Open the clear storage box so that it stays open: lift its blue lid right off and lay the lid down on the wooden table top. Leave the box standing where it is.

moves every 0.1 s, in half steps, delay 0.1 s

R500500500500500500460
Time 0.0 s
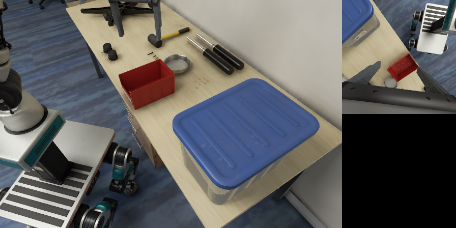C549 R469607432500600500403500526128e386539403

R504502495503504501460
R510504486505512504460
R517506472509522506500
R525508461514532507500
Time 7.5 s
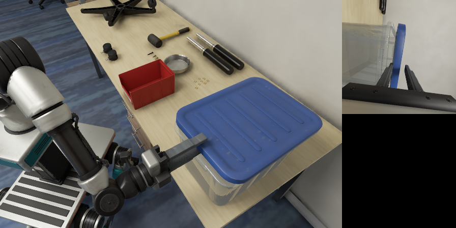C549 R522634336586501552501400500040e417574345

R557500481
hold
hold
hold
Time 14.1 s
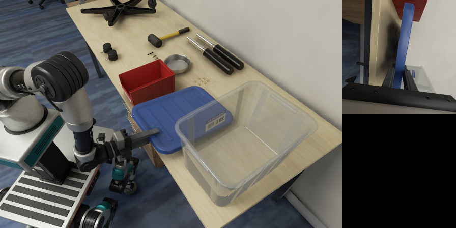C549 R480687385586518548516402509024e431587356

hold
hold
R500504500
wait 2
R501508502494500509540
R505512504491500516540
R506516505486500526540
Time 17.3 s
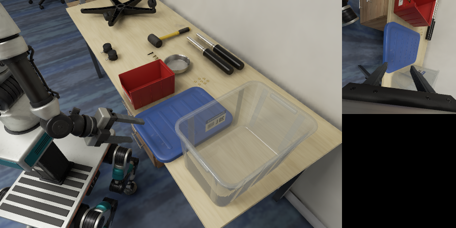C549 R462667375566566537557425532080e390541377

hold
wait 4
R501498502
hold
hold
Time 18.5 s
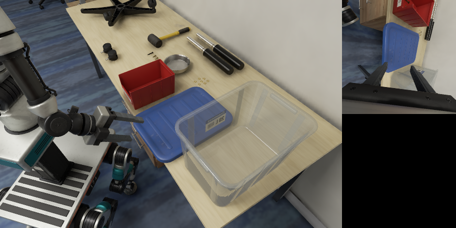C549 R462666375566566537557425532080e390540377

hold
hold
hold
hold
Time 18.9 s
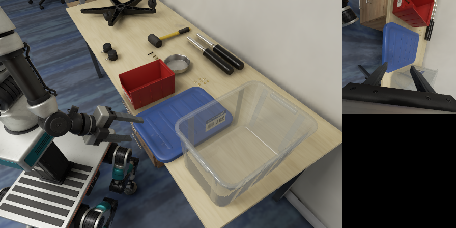C549 R462666375566566537557425532080e390540377

done
